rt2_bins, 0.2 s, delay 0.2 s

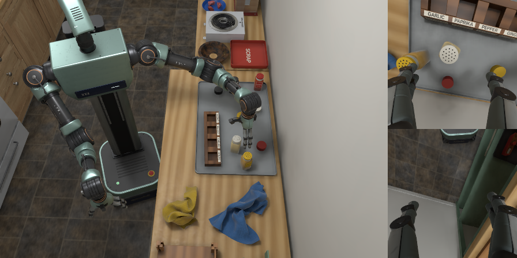R 612 -99 956, 0 0 -100, 0 100 0, 126, tips 0 -75 146, 12 74 147, -12 74 147. L 456 591 1003, 0 0 -100, -99 17 0, 126, tips 0 75 146, 12 -74 146, -12 -74 147. Base. Camera 1190 119 2309, -53 16 -83, 31 95 -1

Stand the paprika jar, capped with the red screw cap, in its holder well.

0 128 128 128 128 128 128 0 128 128 128 128 128 128 128 128 128 132 143 121 127 129 159 49 128 125 128 128 131 128 128 132 128 128 128 128
